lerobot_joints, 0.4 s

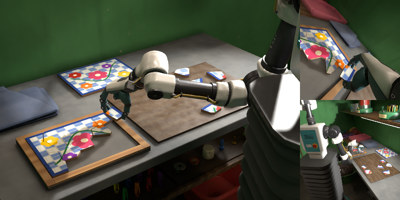R joints 3 13 101 -14 -66 39, 471 -366 913, 13 -8 -99, 82 -55 15, 46, tips 15 15 124, 24 76 125, 6 77 125, -10 42 56, -22 42 51. Torso joints 454. Base. Camera 446 771 1599, -6 -87 -49, -100 8 -1
{"j1.pos": 2.5, "j2.pos": 12.7, "j3.pos": 100.7, "j4.pos": -14.2, "j5.pos": -65.9, "j6.pos": 39.0, "grip.pos": 48, "thumb_x.pos": 15.0, "thumb_y.pos": 15.5, "thumb_z.pos": 124.0, "index_x.pos": 23.8, "index_y.pos": 76.1, "index_z.pos": 125.3, "middle_x.pos": 6.1, "middle_y.pos": 77.3, "middle_z.pos": 125.2, "ring_x.pos": -9.9, "ring_y.pos": 42.3, "ring_z.pos": 56.0, "little_x.pos": -21.6, "little_y.pos": 41.6, "little_z.pos": 50.7, "t1.pos": 453.8, "forward.pos": 0.0, "left.pos": 0.0, "turn_left.pos": 0.0}

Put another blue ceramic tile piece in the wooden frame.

{"j1.pos": 6.8, "j2.pos": 4.2, "j3.pos": 93.4, "j4.pos": -30.6, "j5.pos": -68.6, "j6.pos": 50.6, "grip.pos": 33, "thumb_x.pos": 15.0, "thumb_y.pos": 24.4, "thumb_z.pos": 123.0, "index_x.pos": 23.3, "index_y.pos": 72.0, "index_z.pos": 124.2, "middle_x.pos": 6.1, "middle_y.pos": 72.7, "middle_z.pos": 124.3, "ring_x.pos": -10.4, "ring_y.pos": 41.8, "ring_z.pos": 56.6, "little_x.pos": -21.3, "little_y.pos": 41.6, "little_z.pos": 50.6, "t1.pos": 453.8, "forward.pos": 0.0, "left.pos": 0.2, "turn_left.pos": 0.0}
